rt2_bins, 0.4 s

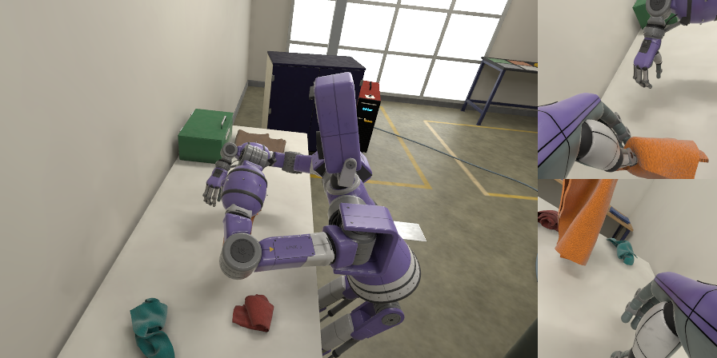R 524 -271 113, 6 20 -98, 30 93 21, 37, tips 15 21 124, 21 73 125, 4 73 125, -12 73 121. L 406 -24 300, -14 11 -98, -76 63 17, 2, tips 15 -46 124, 21 -64 124, 4 -61 126, -13 -57 122. Base. Camera 318 872 991, -1 -84 -54, -99 -5 9

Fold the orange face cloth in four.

0 128 128 128 128 128 128 156 128 128 128 128 128 128 128 128 128 128 128 128 153 124 108 128 128 128 255 128 128 128 128 128 128 128 128 128 128 128 128 128 128 128
